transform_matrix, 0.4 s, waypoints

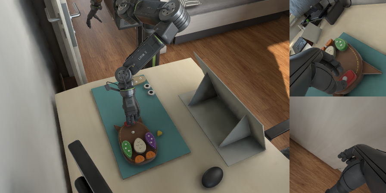R 160 -427 688, -28 2 -96, 96 -1 -28, 81, tips 13 -10 103, 18 89 104, 3 90 105, -11 90 102, -24 88 86. L 229 634 811, 0 0 -100, -10 -100 0, 16, tips 13 -25 104, 20 -53 105, 6 -53 105, -8 -34 55, -18 -33 50. Base. Camera 371 1176 1571, -25 -63 -74, -93 36 0
right matrix: 0.011 0.960 -0.278 0.160 1.000 -0.006 0.021 -0.427 0.018 -0.279 -0.960 0.688; gripper: 0.081; thumb: 0.013 -0.010 0.103; index: 0.018 0.089 0.104; middle: 0.003 0.090 0.105; ring: -0.011 0.090 0.102; little: -0.024 0.088 0.086
left matrix: 0.995 -0.097 -0.002 0.229 -0.097 -0.995 0.003 0.634 -0.003 -0.003 -1.000 0.811; gripper: 0.016; thumb: 0.013 -0.025 0.104; index: 0.020 -0.053 0.105; middle: 0.006 -0.053 0.105; ring: -0.008 -0.034 0.055; little: -0.018 -0.033 0.050
base: 0.000 0.000 0.000

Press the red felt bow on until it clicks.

right matrix: 0.011 0.960 -0.279 0.160 1.000 -0.006 0.020 -0.427 0.018 -0.279 -0.960 0.688
left matrix: 0.995 -0.097 -0.007 0.229 -0.097 -0.995 0.005 0.633 -0.007 -0.004 -1.000 0.795; gripper: 0.007; thumb: 0.013 -0.030 0.104; index: 0.020 -0.049 0.105; middle: 0.005 -0.049 0.105; ring: -0.008 -0.034 0.056
